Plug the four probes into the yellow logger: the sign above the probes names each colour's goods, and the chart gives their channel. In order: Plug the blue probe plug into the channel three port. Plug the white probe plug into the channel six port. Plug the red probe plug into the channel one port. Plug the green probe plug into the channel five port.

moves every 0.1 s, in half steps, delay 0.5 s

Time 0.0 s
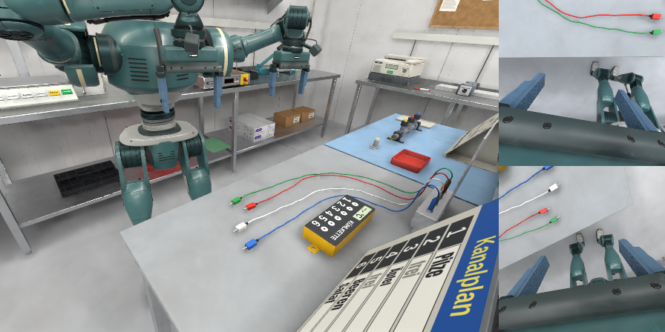C529 R471543391499600500412499452110e399498373 L535547458500600500412500452110e540498533

hold
B501498497
B503493490
B506486481
B509478472
B512472464
B514468458
B514466454
B514465453
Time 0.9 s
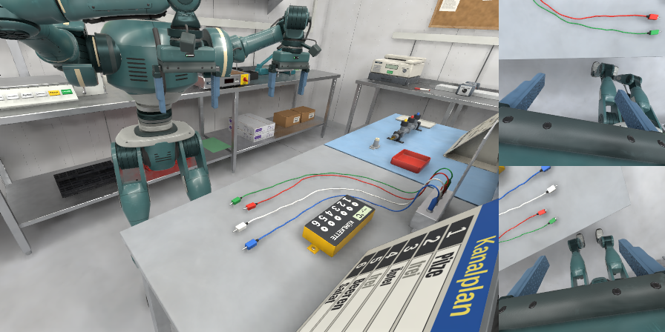C529 R469543389499600500411499454110e397498372 L534547455500600500412499453110e540499530

B514466455
B513469458
B511472462
B509478470
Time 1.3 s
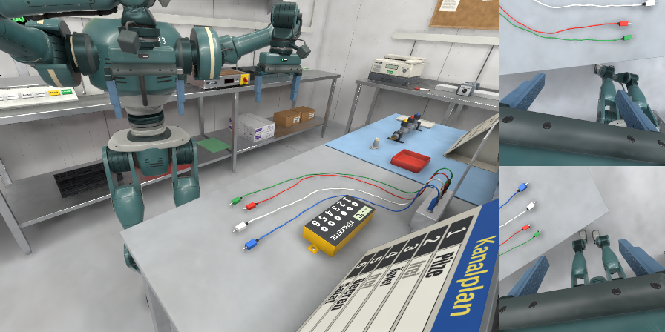C529 R450543374499600500407499464110e379498366 L522547432500600500407500463110e537498509

B507484479
B504492489
hold
hold
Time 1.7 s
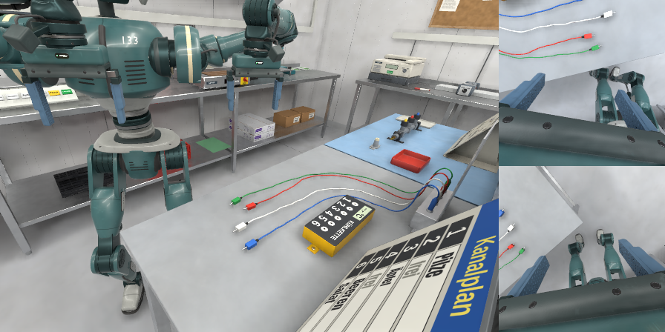C529 R423543358499600501403499477110e348498360 L502547405500600500403500477110e527498476

hold
hold
hold
R500502500 L500502500
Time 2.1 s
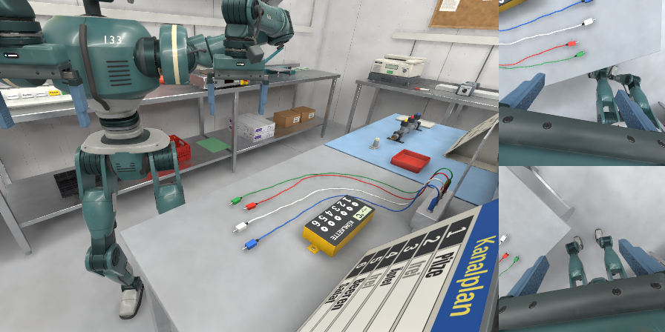C529 R415543354499600501402500481110e340498359 L496546398500600500402500481110e524498468

R500512500e500512500 L500512500e500512500
R500526500e500526500 L500524500e500526500
R500538500e500538500 L500538500e500538500
R500546500e500544500 L500546500e502544500
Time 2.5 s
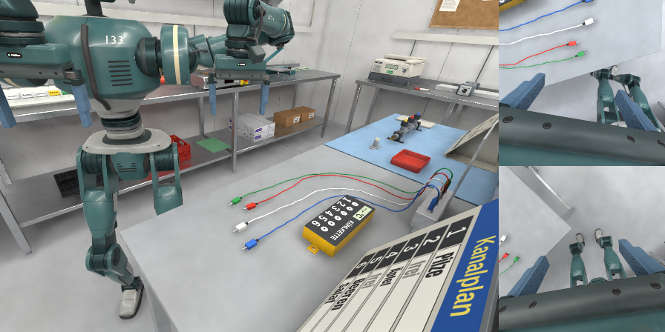C529 R415543354499600501402499481110e341498359 L497547398500600500402500481110e524498468

R500552500e498548498 L500554500e502548500
R500550500e500546498 L500550500e502546500
R500544500e500542500 L500544500e500542500
R500540500e500540500 L500540500e500540500
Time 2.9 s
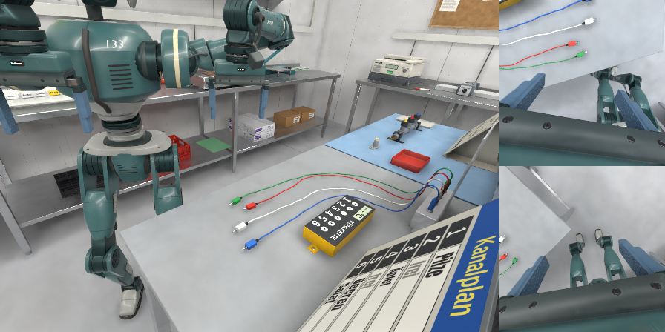C529 R415547354499600501402499481110e341501359 L496550398500600500402500481110e524501468

R500538500e500540500 L500538500e500540500
R500540500e500540500 L500540500e500540500
R500540500e500540500 L500540500e500540500
R500538500e500540500 L500538500e500540500
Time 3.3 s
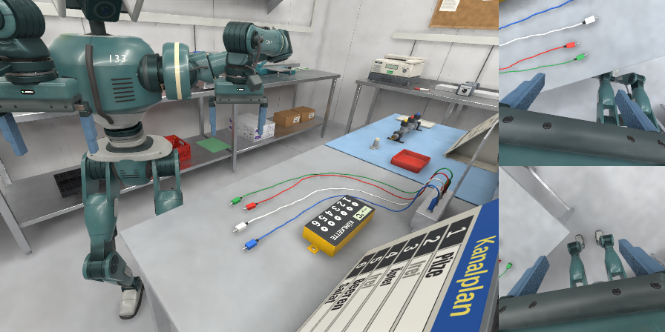C529 R415557354499600500402499481110e341510359 L496561398500600500402500481110e525511468

R500538500e500540500 L500538500e500540500
R500540500e500540500 L500540500e500540500
R500540500e500538500 L500540500e500538500
R500538500e500538500 L500538500e500538500
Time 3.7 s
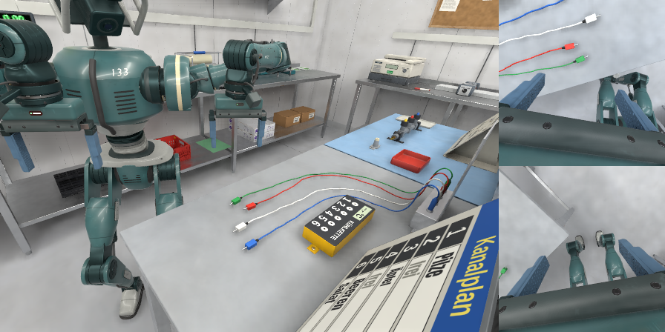C529 R415566354499600501402499481110e341519359 L496569398500600500402500481110e525519468

R500536500e500538500 L500536500e500538500
R500534500e500536500 L500534500e498536500
R500528500e502534502 L500528500e498532502
R500516500e502522502 L500516500e498520502
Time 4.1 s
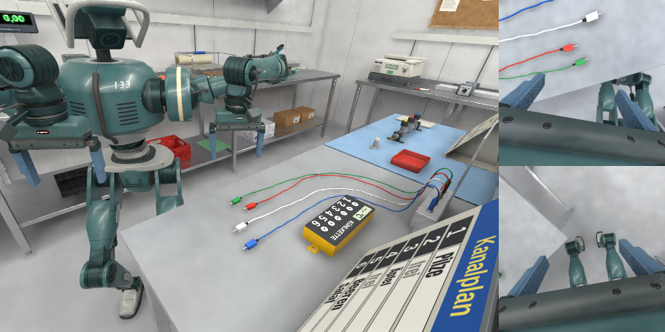C529 R415574354499600501402499481110e341527359 L497578398500600500402500481110e525528468

hold
hold
hold
hold
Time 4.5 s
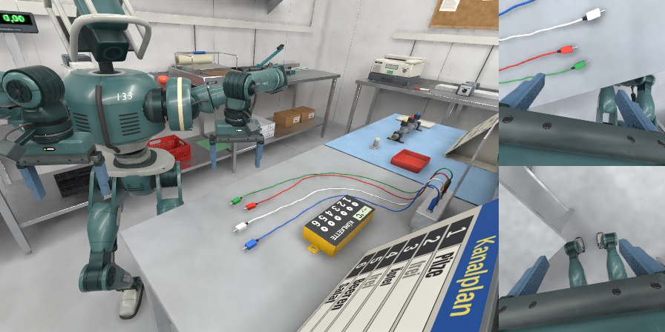C529 R415582354499600501402499481110e341535359 L496585398500600500402500481110e525536468

hold
L501500494501492504496
L505500487502482509490
L506500481504474511500
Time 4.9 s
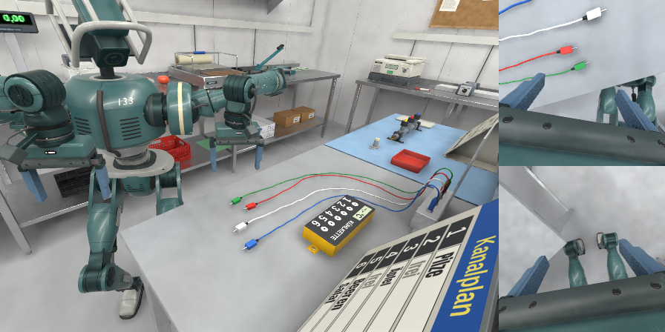C529 R415583354499600501402499481110e341538359 L497586398500600500402500481110e524538468

L507502479505468513493
L507500477505466515500
L510500475505466515494
L510500475505466515500
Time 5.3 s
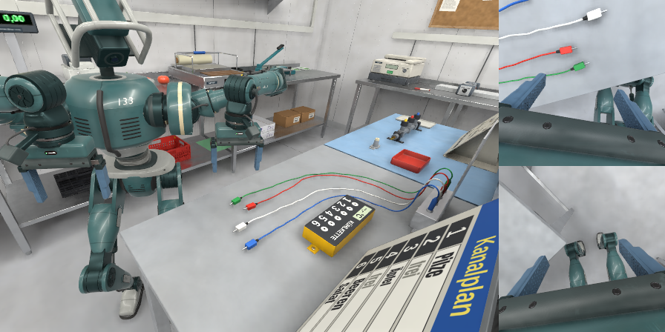C529 R415583354499600500402499481110e341538359 L497586397498600500403498477103e524538467

L508500475505466515494
L508500475505466515500
L508500475505466515494
L507500477503468515500
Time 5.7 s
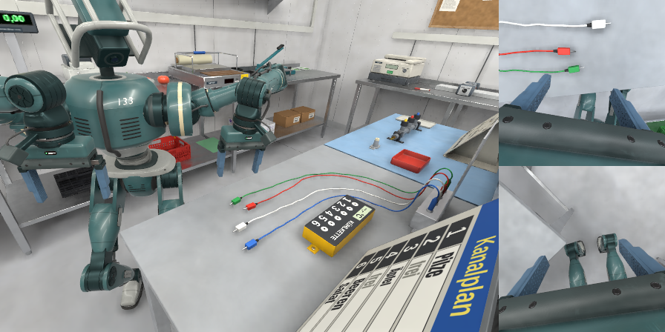C529 R415583354499600500402499481110e341538359 L498586393487599502411490455089e524535465

L509500477503466515493
L510502475505466515500
L508502475505466515494
L508502475505466515500
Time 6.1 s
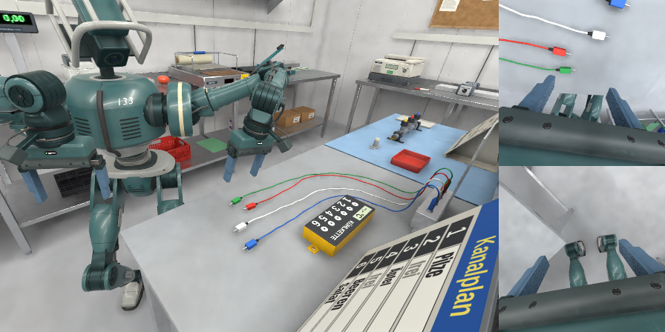C529 R415583354499600500402499481110e341538359 L500586387475597502427483434077e523533461

L509502477505466515495
L509504477505468513500
L508504475505466513494
L508506475505466515500
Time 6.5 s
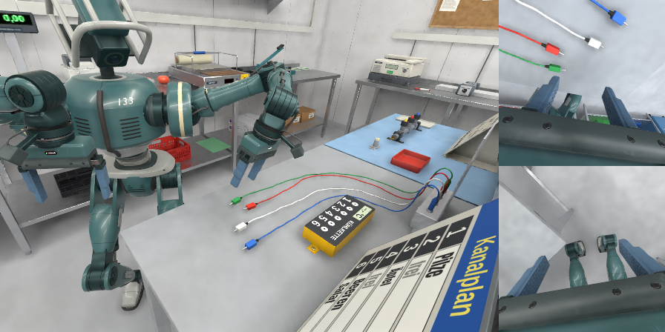C529 R415583354499600500402499481110e341538359 L502587382464593498448478418064e523533459

L508508475505466515495
L509510477505466515500
L507510477505466515496
L508512475503466515500
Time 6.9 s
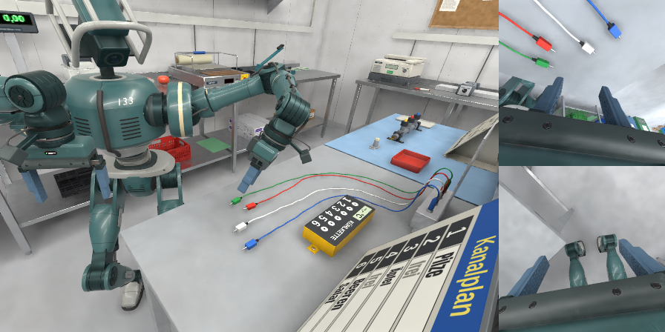C529 R415583354499600500402499481110e341538359 L504587377456589491472477407053e524534457

L508514475505466515497
L509518477505466515500
L510522475505466515500e509530504
L508526475505466515500
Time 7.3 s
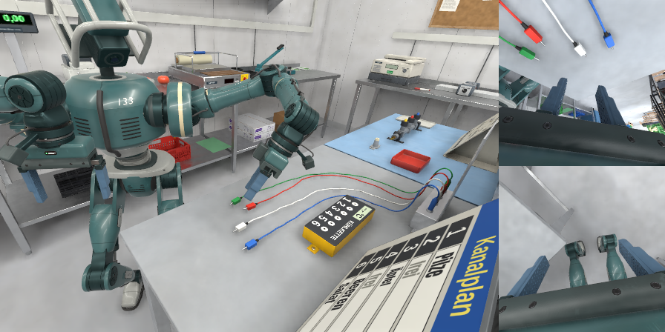C529 R415583354499600501402499481110e341538359 L505589372449585483499480402043e524535456

L510530475505466515496
L507534477505466515500e507526504
L507536477505466515500e509536506
L507536477503468513500
